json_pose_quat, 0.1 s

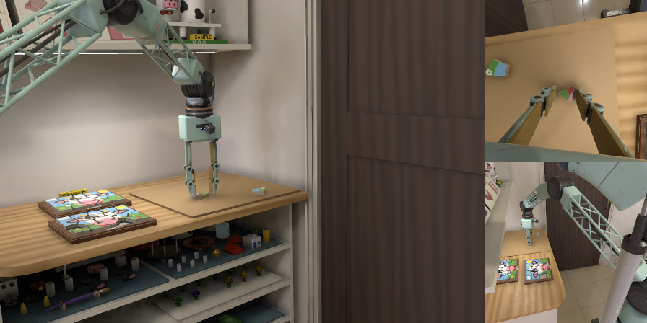R 920 436 41, 0 0 -100, -96 29 0, 54. Base. Camera 8 -885 425, 62 76 -18, 77 -64 -3
{"arm": {"position": [0.920, 0.436, 0.041], "rotation": [0.000, -0.595, 0.804, 0.001], "gripper": 0.054}, "base": [0.000, 0.000, 0.000]}

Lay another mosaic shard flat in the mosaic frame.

{"arm": {"gripper": 0.014}}
